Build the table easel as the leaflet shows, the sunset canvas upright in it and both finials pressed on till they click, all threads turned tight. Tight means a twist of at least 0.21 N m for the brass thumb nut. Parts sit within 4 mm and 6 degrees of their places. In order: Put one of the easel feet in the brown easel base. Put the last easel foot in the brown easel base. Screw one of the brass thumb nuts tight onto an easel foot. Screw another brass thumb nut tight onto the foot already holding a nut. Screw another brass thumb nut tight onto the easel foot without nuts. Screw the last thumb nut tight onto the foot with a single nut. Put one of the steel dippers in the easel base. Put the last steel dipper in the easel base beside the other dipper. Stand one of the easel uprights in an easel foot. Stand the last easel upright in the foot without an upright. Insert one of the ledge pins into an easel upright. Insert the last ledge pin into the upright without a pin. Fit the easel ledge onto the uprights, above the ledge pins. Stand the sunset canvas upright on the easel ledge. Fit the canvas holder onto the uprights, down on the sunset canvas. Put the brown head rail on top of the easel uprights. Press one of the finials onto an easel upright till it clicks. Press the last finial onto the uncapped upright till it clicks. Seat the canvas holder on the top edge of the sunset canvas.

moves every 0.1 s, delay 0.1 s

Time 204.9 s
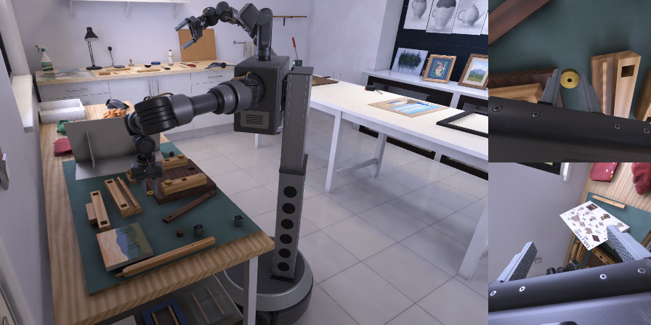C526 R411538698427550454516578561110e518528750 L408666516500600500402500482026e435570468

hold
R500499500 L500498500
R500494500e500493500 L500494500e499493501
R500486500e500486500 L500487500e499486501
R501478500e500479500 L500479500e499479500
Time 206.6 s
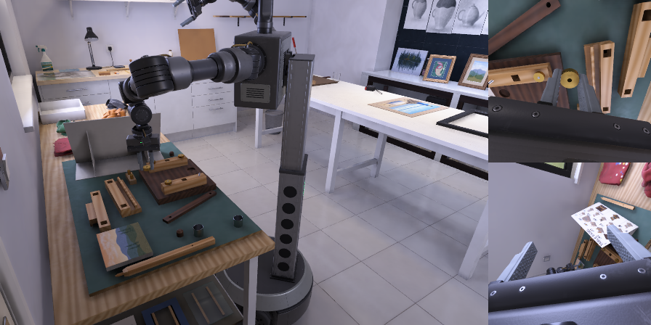C526 R411509698427550454516578561110e518500749 L408636516500600500402500482026e435543468

R500489500e501486502 L500489500e498485501
hold
hold
hold
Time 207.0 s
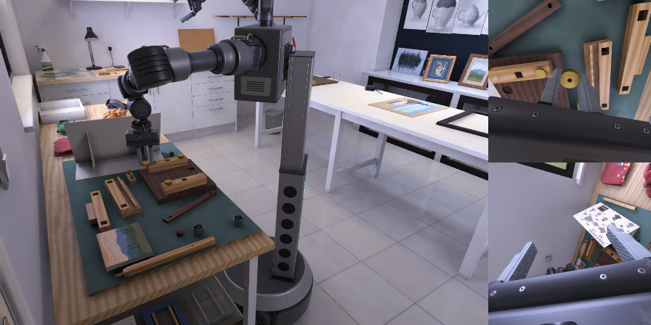C526 R412505698427550454515578561110e518495750 L408633516500600500402500482026e434537469

L500499500
hold
B500500502
B500500511
B500500526
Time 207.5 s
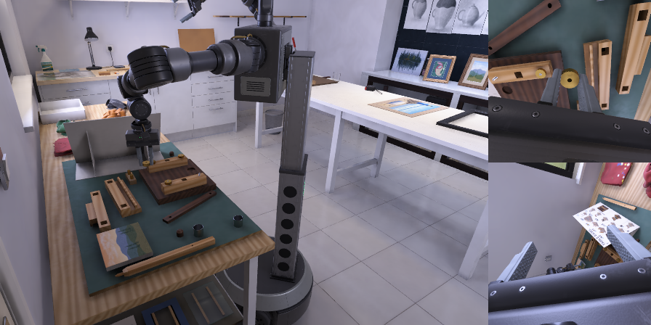C526 R411505698427550454515578561110e517495750 L408633516500600500402500481026e436537468

L501500499 B500500544
R499500496 L501500497 B500500558
R499499495 B500500566
B500500569
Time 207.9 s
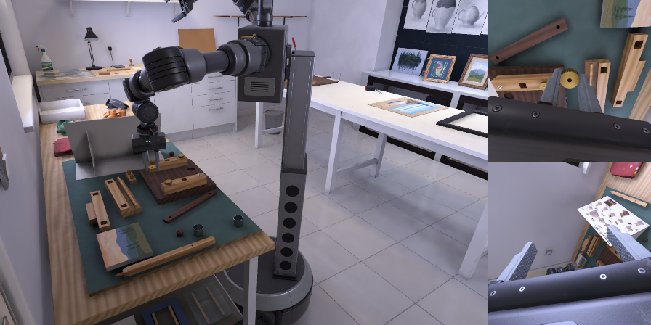C526 R399505681434550445507578562110e494495746 L421633500500600500405500468026e457537455

R500499499 B500500568
B500500560
B500500546
R501500503 B500500530
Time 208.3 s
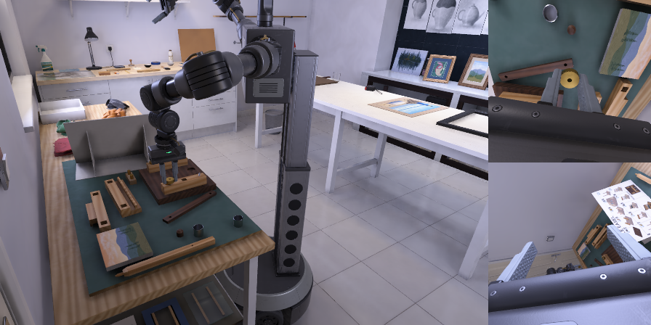C526 R386505655445550433496578563110e469495737 L441633481500600500413500451026e483537444

R501500503 B500500512
R501500504 L499499502
hold
hold
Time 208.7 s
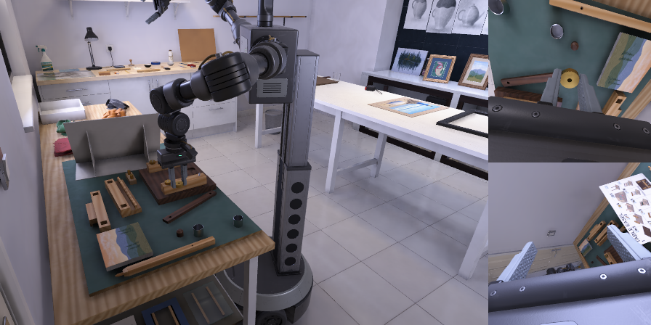C526 R384505650447550431493578562110e466495736 L445633478500600500414500448026e487537443

L500500500
hold
hold
hold
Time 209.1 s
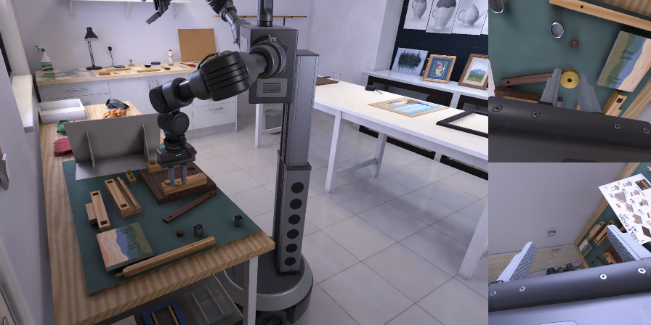C526 R384505650447550431493578562110e466495736 L445633478500600500414500448026e486537443

hold
L500500502
L501502508
L502505518
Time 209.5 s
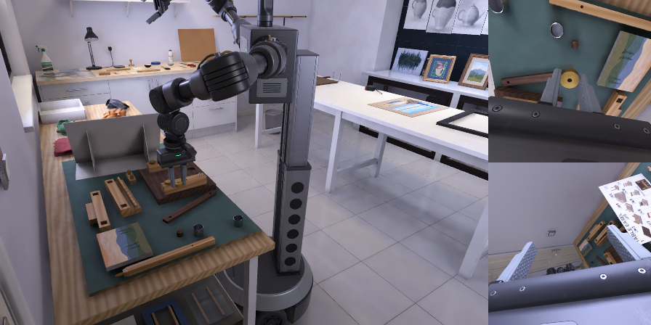C526 R384505651447550431493578562110e466495736 L445633479500600500414500448026e486537443

L503509533
L504512547
L505515558
L505516562e450512530
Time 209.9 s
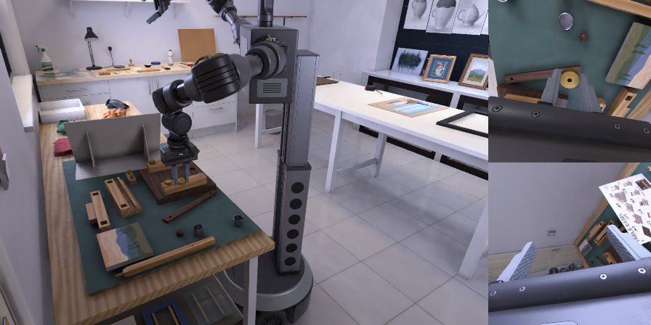C526 R384505650447550432493578562110e466495736 L446637492500600500414500448026e474541449

L506517564
L506517563
L507517563
L506516562
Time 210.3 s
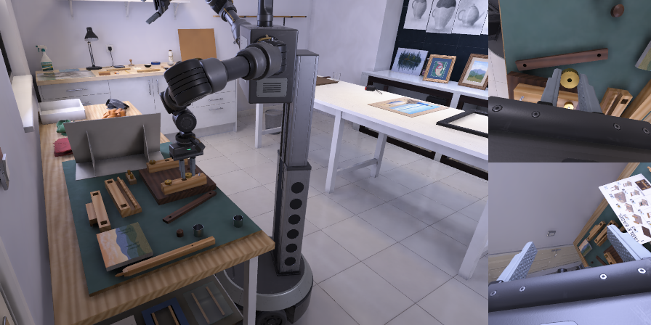C526 R384505651447550432493578562110e466495736 L448643516500600500414500448026e454548465

L506516562e455520560
L506516562
L506516560
L505515556
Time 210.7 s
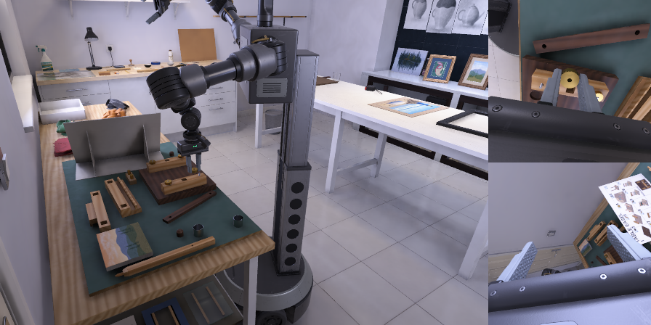C526 R384505651447550432493578562110e466495736 L450649539500600500414500448026e438556488

L504512544
L503508531
L502503515
L501501505
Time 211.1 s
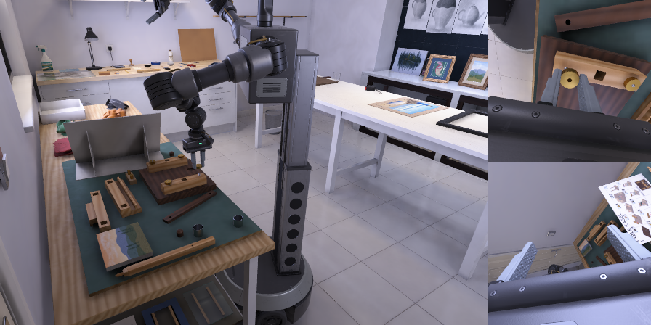C526 R384505651447550431493578562110e466495736 L451654555500600500414500448026e433561502

hold
hold
hold
L500500500
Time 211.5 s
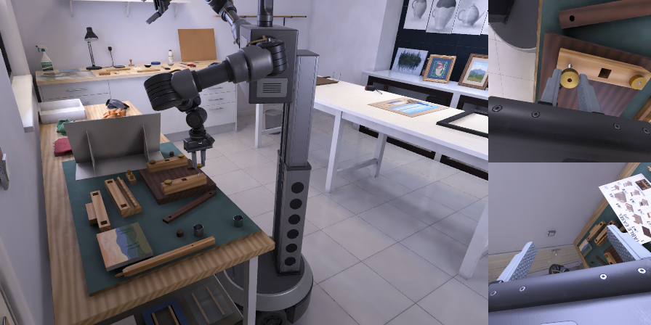C526 R384505650447550431493578562110e466495736 L451654555500600500414500448026e433561502

L500501500
L500503500
L500505499
L500506499
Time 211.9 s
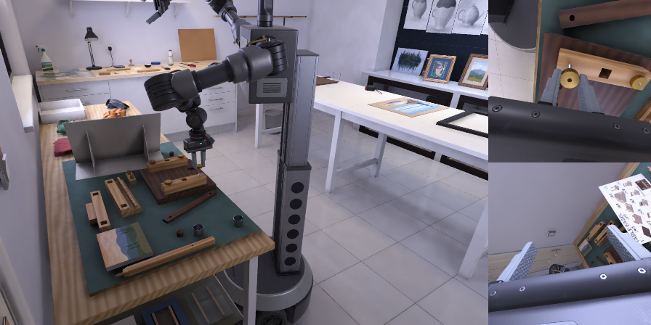C526 R384505651447550431493578562110e466495736 L451655555500600500414500449026e433562502

L500506499
L500506500500501500500
L500506500
L500507500
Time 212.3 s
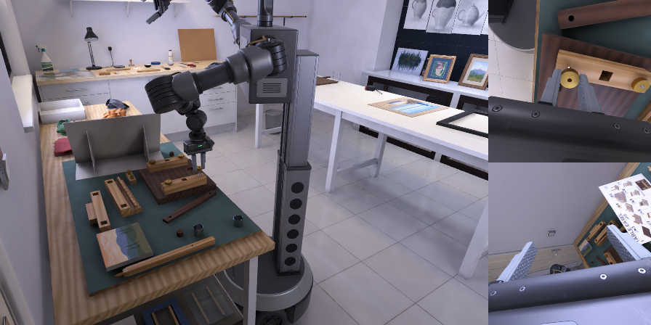C526 R384505651447550431493578562110e466495736 L451657555500600500414500449026e434564502

L500507500
L500506500
L500506499
L501506499
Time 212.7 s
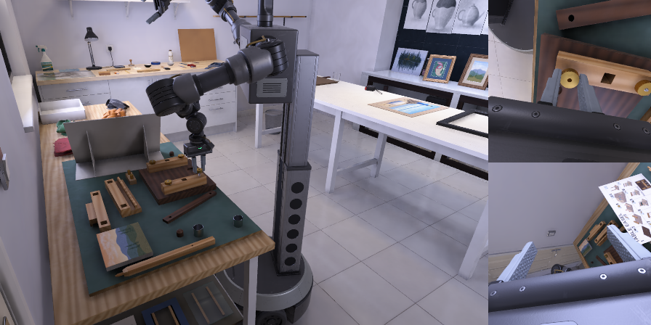C526 R384505651447550431493578562110e466495736 L451660555500600500414500449026e435566502

L501506500
L500506500
L500500500
hold
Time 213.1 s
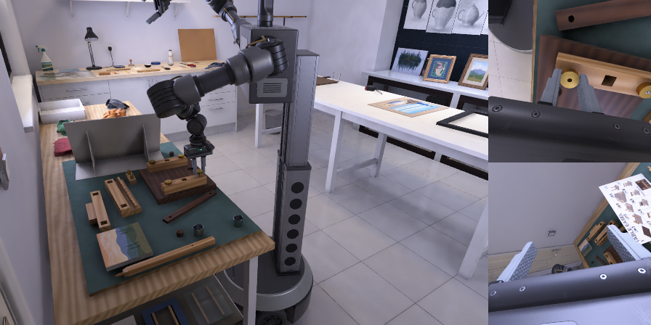C526 R384505651447550431493578562110e466495736 L451661555500600500414500449026e435567502

hold
hold
hold
hold
L500499500
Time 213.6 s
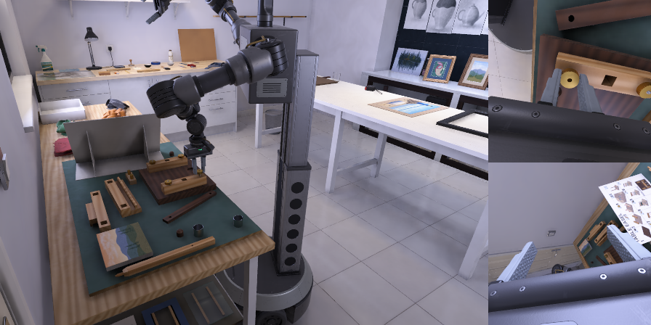C526 R384505651447550431493578562110e466495736 L451661555500600500414500449026e435567502

L500498500
L500497500
L500498501499499499500
hold
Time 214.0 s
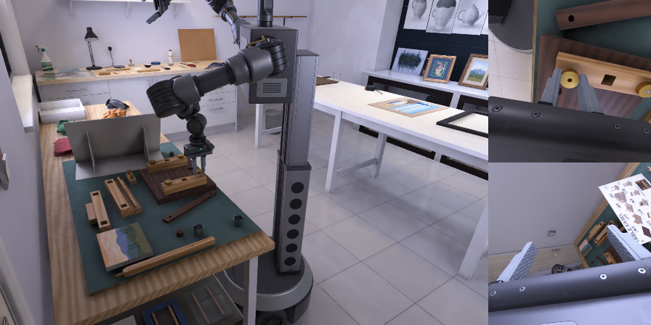C526 R384505651447550431493578562110e466495736 L451660555500600500414500449026e435566502

hold
hold
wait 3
L500502500
L500504500501500501500
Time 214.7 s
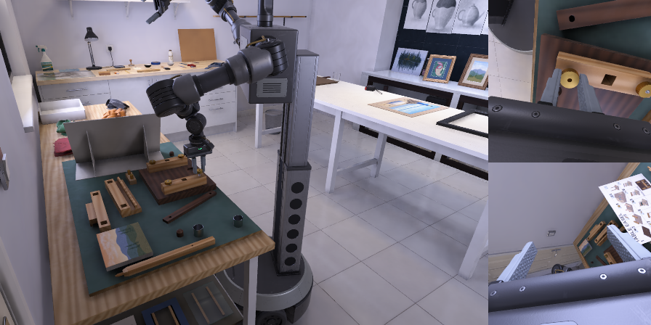C526 R384505651447550431493578562110e466495736 L451660555501600499414500449026e435566503

L501505499
L501505499
L500505499
L500505499
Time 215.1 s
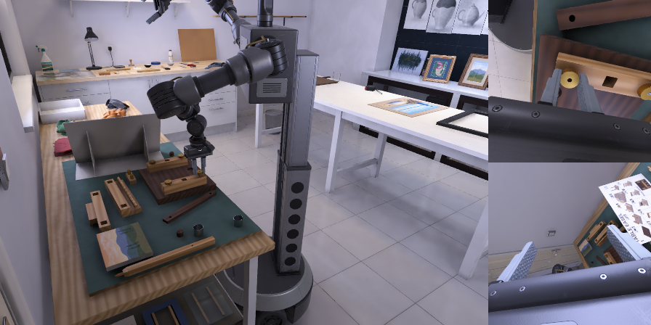C526 R384505651447550431493578562110e466495736 L451662555500600500414500448026e435568502

L500504499
hold
hold
L500500499
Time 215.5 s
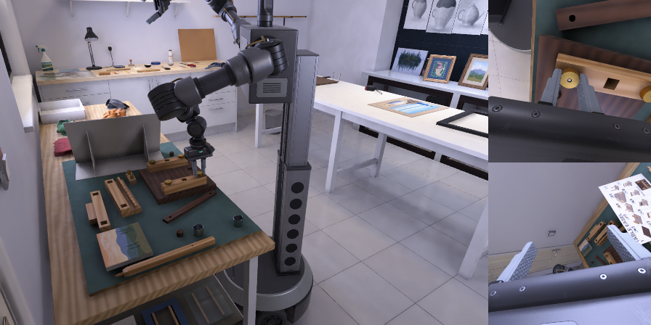C526 R384505651447550431493578562110e466495736 L451663555500600500414500449026e436569501

hold
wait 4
L500500499500523500500
L500500499500546500500
L500500499500561501500
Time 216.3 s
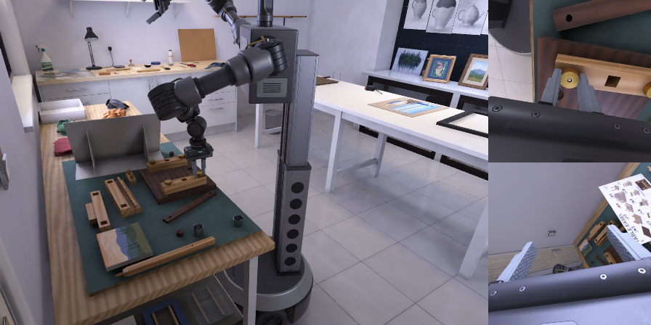C526 R384505651447550431493578562110e466495736 L451663555500600500407500463026e436569501

L500500499500563501500e495490506
L500500500499563501500
L500500500499563500500
L501500500500563500500
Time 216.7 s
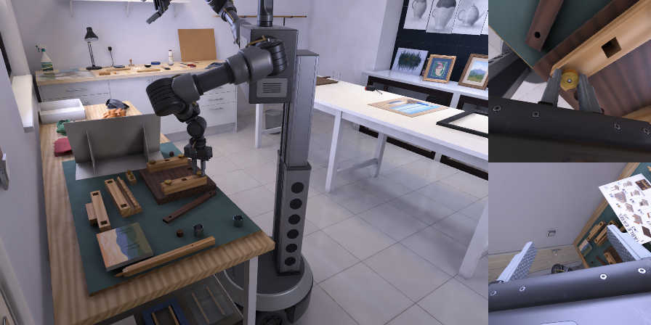C526 R384505651447550431493578562110e466495736 L451663555500600500409500542025e434565503

L501500500500562500500
L501500500500562501500e495490507
L501500500500562501500
L501500500500562501500
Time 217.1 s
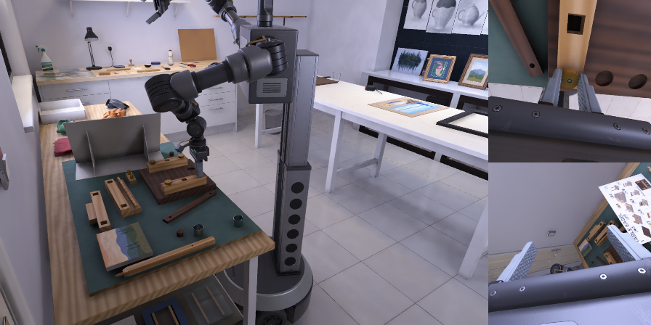C526 R384505651447550431493578562110e466495736 L451663555500600501469499595025e433563505

L501500499499563500500e499499502
L501500499499563500500
L501500499499562500500
L501500499499563501500
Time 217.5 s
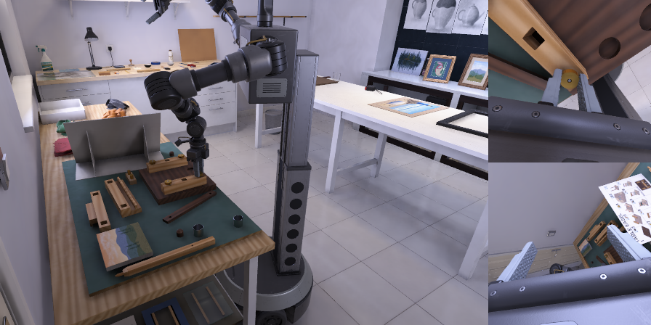C526 R384505651447550431493578562110e466495736 L451663555500600501548500588025e432561506

L501500499500563501500e502504497
L501500499500562501500
L501500498500562501500
L501500498499562501500e499499502
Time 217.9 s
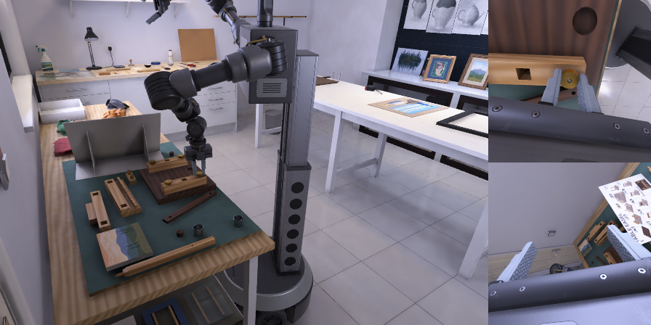C526 R384505651447550431493578562110e466495736 L451663556500600501597500525025e432561506

L500500498499563501500e502504498
L500500498499564501500
L500500498500563501500
L500500498500562501500
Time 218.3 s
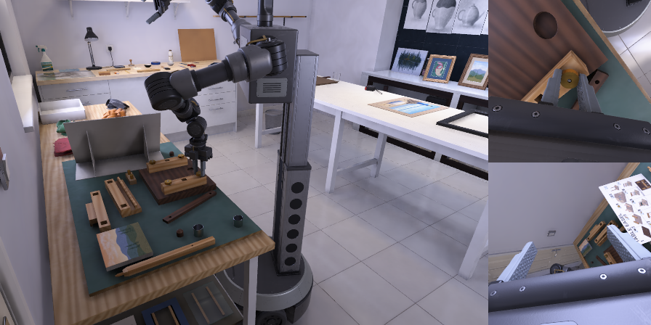C526 R384505651447550431493578562110e466495736 L451664555500600501584500446025e432562506

L500500499499559501500
L500500499499540501500
hold
hold
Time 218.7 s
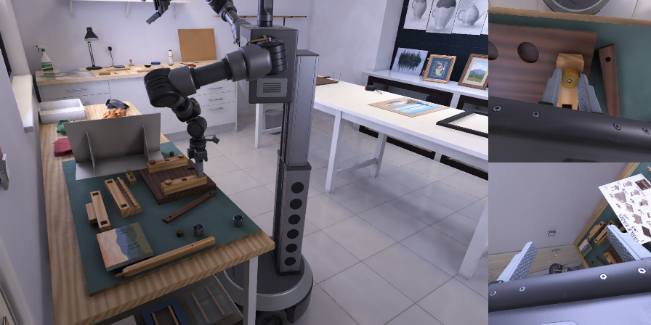C526 R384505651447550431493578562110e466495736 L451664555500600500534500406025e431559508

hold
L499500499500500500510
hold
hold
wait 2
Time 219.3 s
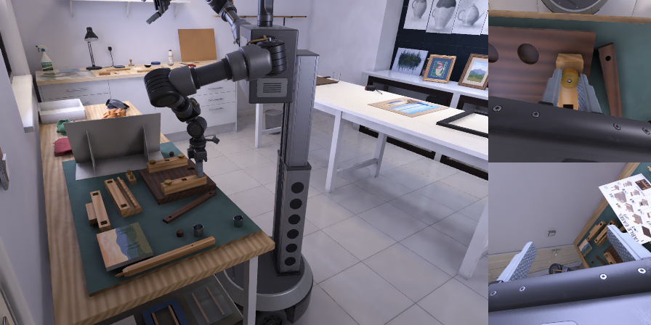C526 R384505651447550431493578562110e466495736 L451664555500600500534500406025e431559508

hold
hold
hold
L501500500500497500500
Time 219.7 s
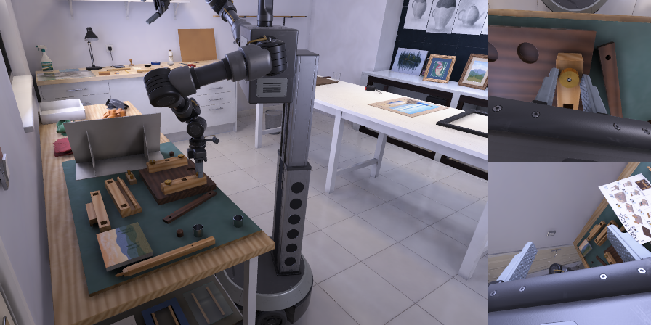C526 R384505651447550431493578562110e466495736 L451664555500600500534500406035e431559508

L501500500500479500500
L501500500500458500500e502505497
L500500500500443500500
L500500500500440500500
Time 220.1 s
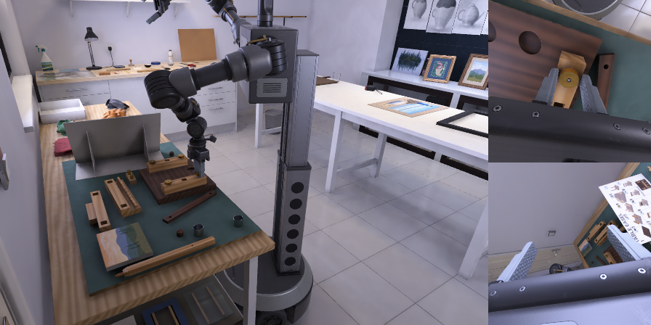C526 R384505651447550431493578562110e466495736 L451664555500600500564500423035e432560507

L500500500500439500500
L500500500500439500500e503507494
L500500500500440500500
L500500500500440500500
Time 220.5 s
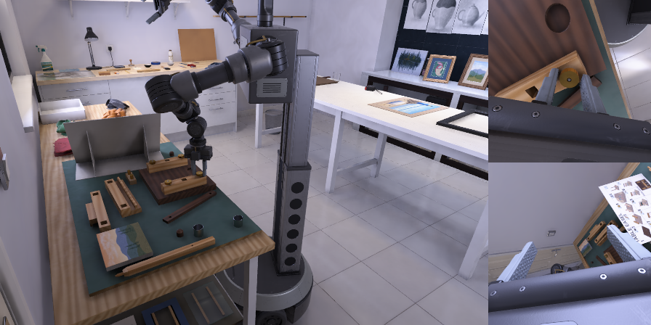C526 R384505651447550431493578562110e466495736 L451664555500600500600500501035e433564505

L500500500500440500500
L500500500501440500500e505508495
L500500500500440500500
L500500500500440500500
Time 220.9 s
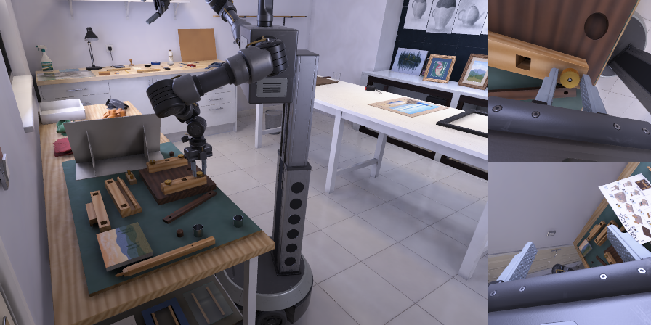C526 R384505651447550431493578562110e466495736 L451664555500600500569500572035e435567502

L500500500500441500500
L500500500500441500500e503506496
L501500500500440500500
L500500500500440500500
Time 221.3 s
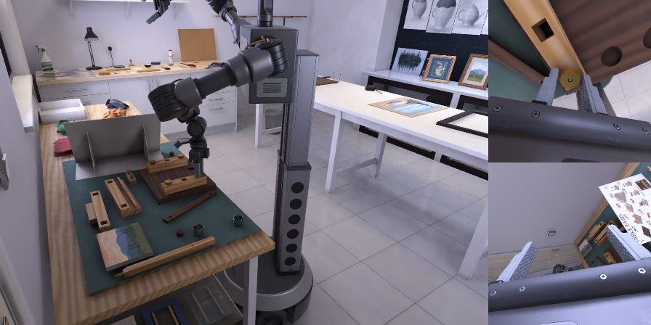C526 R384505651447550431493578562110e466495736 L451664555500600500498500600035e436570501

L500500500500440500500
L500500499500440500500e502503498
L500500500500440500500e497495502
L500500500500440500500
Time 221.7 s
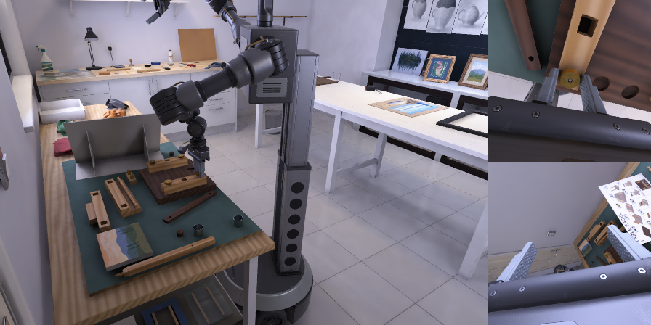C526 R384505650447550431493578562110e466495736 L451664555500600500428500570035e437571501

L500500500501440500500e500500499
L500500500501440499500
L500500500501440499500e498495501
L501500500500440499500
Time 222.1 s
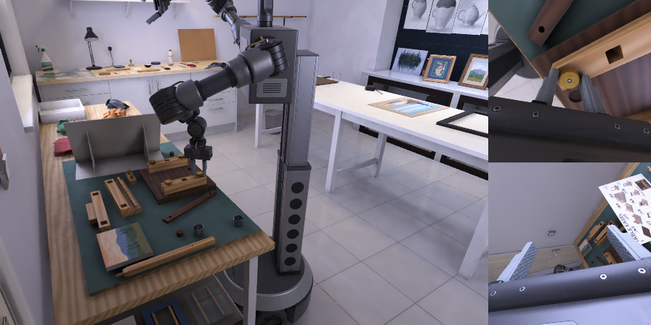C526 R384505651447550431493578562110e466495736 L451664555500600501400500508035e437571500

L500500500500440500500
L500500500500439500500e503506498
L500500500500440500500
L500500499500443499482e500500500
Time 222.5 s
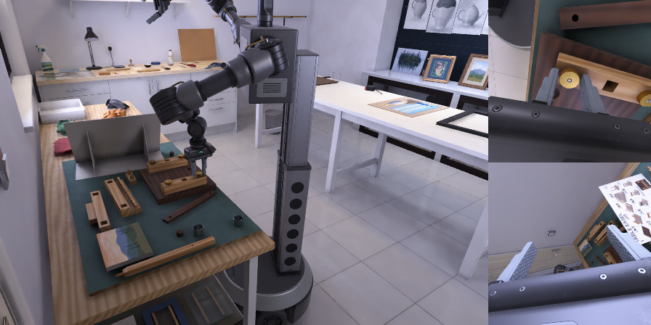C526 R384505651447550431493578562110e466495736 L451664555499600500431500428035e438572500

L500500499500462499500
L500499500500482500500
hold
L500499500500504500500
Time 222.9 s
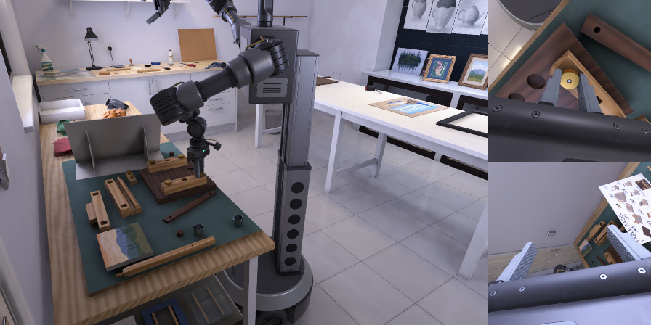C526 R384505651447550431493578562110e466495736 L451664555500600500460500409025e438572500

L500499500500523500500
L500500500500543500500e496492503
L500500500500556501500
L500500500500559501500
